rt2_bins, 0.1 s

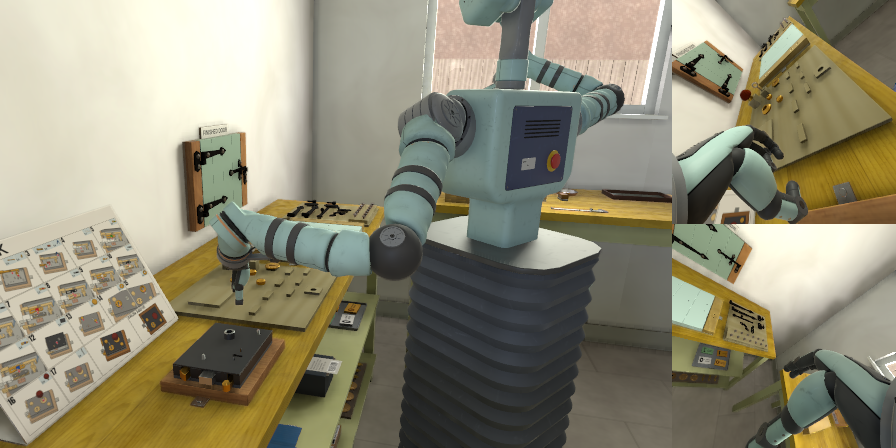R 365 -424 416, 0 0 -100, 100 0 0, 81, tips 13 -10 103, 18 89 104, 3 90 105. L 192 567 64, -3 8 -100, -90 43 6, 20, tips 14 -17 90, 14 -62 92, 5 -37 62. Base. Camera -632 953 478, 77 -59 -27, -60 -80 2

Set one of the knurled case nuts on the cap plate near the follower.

0 128 128 128 128 128 128 0 128 128 128 128 128 128 128 128 128 142 117 128 126 127 141 189 128 128 128 128 128 128 128 128 128 128 128 128
